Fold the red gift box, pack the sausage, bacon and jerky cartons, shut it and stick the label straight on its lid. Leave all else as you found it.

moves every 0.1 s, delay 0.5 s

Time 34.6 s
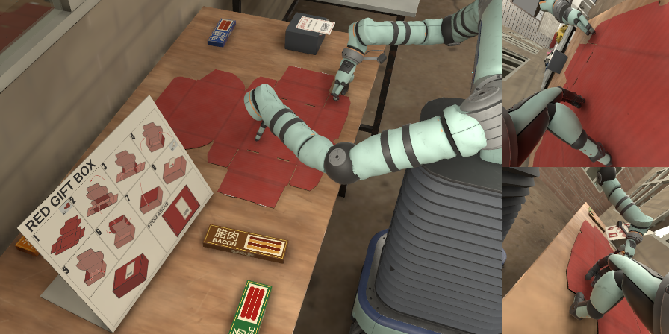C546 R570757572488599489444484419016t514518591i514558592m505537562e656723611 L513755538480597511464503407081t511513602i518411604m503412605e553708455

R497482493491500506500t501508496 Lt508494502m503497501
R495480489493500504500t500509496 L500514498498500499500t508493503
R494480486496500502500 Lt508492503m503496501
R492483483498500501500t500508497 Lt509492503
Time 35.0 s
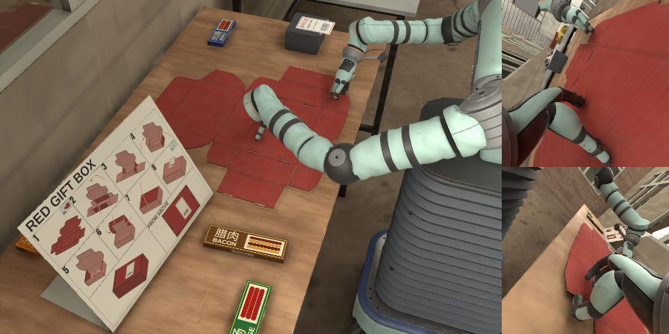C546 R570755571487598486444481419018t514516593i514558592m505537562e656723611 L512755538481597511464504407081t511512602i518411604m503411605e553708455

R491485482498500501500 Lt509492503
R491487480498500501500t500505500e488505494 Lt509492503
R491489478498500501500 Lt510492503
R491493477t500500502
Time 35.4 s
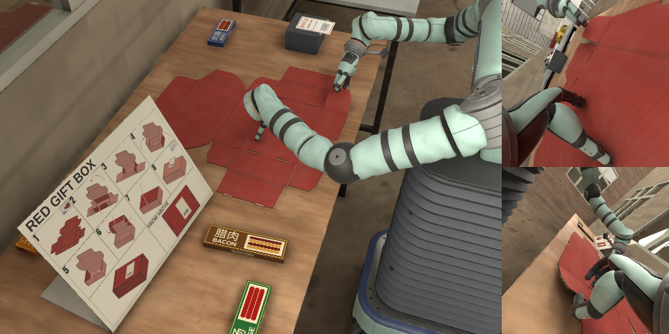C546 R569748569480595477446469422017t514518590i514558592m505537562e658723611 L512755538480597510464503407081t511513602i518411604m503411605e553708455

R490497477t500498503 Lm502497501
R489503475501500500500t500497504
R489510473502500498500t500495504 Lt510492503
R489516474505500496500t500495503
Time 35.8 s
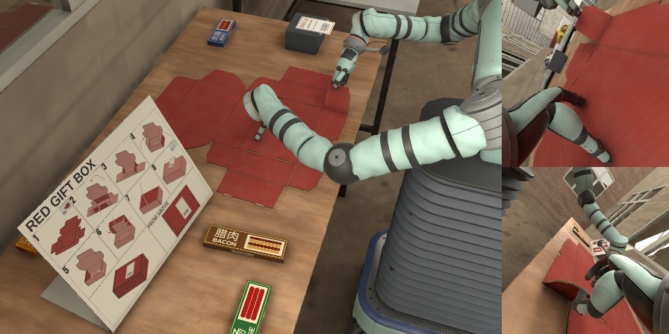C546 R566741561478594474447466422009t514525586i514558592m505537562e653723611 L512755538481598511464503407081t511511603i518411604m504410605e552708455

R490521478509500494500t500496502e478506484
R493526483511501493500t500497501 Lt511492502
R495528488511501492500
R497519494508500495500 Lt511491502
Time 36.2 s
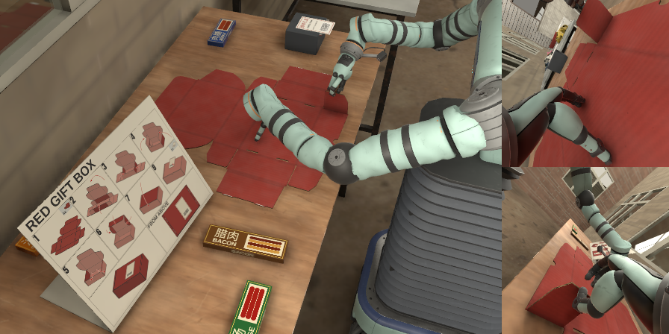C546 R562740551478594474447466422009t514526589i514558592m505537562e646726607 L512755538480598511464503407081t512511603i518410604m504410605e552708455

R498505499t501499499 Li499500500m501497500
R499484509502500500500
R498464520504501501500t500500499 Li499501500
R490461529504500503500 Lt512490502
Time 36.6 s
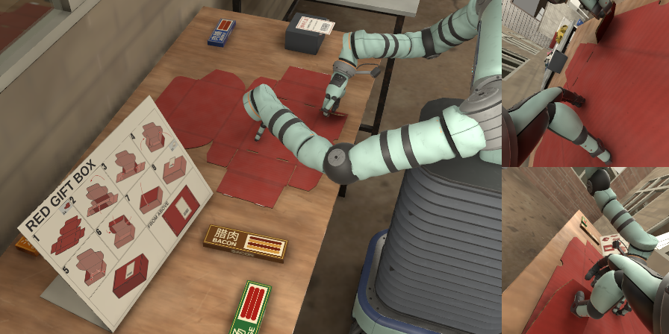C546 R558749541486598486444480419014t514520592i514558592m505537562e637728600 L512755538480598511464503407081t512511603i518410604m504410605e552708455

R480469534501498504500t500501500e491481516 Lt512490503
R473481537500498505500t500501500e494487509
R470492539500499506500e496492506 Lm501498501
R470501541500499506500e496496502 Li500501500
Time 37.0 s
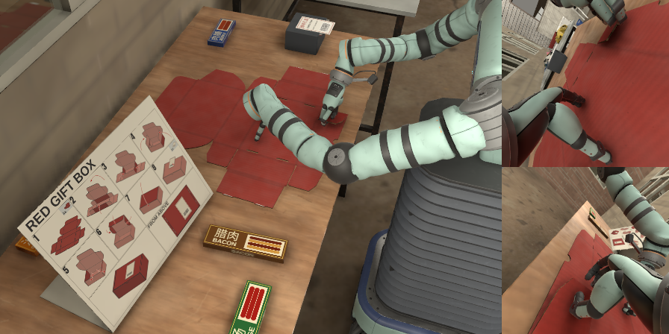C546 R557751541491599494443489418015t515519591i514558592m505537562e633727600 L512755538480598510464502407081t512511603i518410604m504410605e552707455

R469508542500499506500 Lt512490503
R469511541500499507500 Li500502500
R469511541500499507500 Li500503501
R469513541501500506500 Li500505502
